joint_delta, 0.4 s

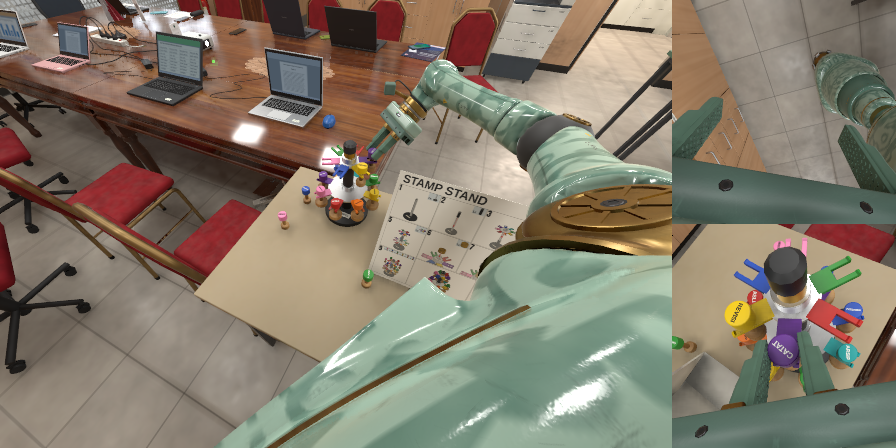R joints 52 67 -44 65 145 -98 127, 492 -459 1022, 21 63 -75, 95 -32 0, 26. L joints 120 2 56 113 1 135 1, 170 502 1313, 0 0 -100, 0 -100 0, 110. Torso joints 393. Base. Head -37 53. Camera 108 -44 1422, 49 -36 -79, -60 -80 0

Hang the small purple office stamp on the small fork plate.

R497489499497489511496490
